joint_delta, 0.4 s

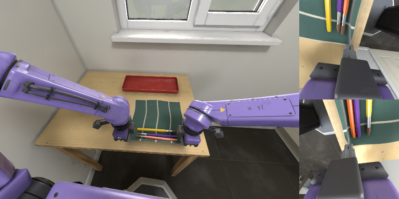R joints 138 36 48 135 97 71 144, 330 -117 38, -4 0 -100, 100 4 -4, 2. L joints 159 22 30 139 -29 -50 -16, 314 140 39, -5 -1 -100, -100 -5 5, 2. Torso joints 621. Base. Camera 126 10 534, 66 9 -75, 13 -99 0

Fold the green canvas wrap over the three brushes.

R462464493390495502436498 L436490490394478478472498 B500500500
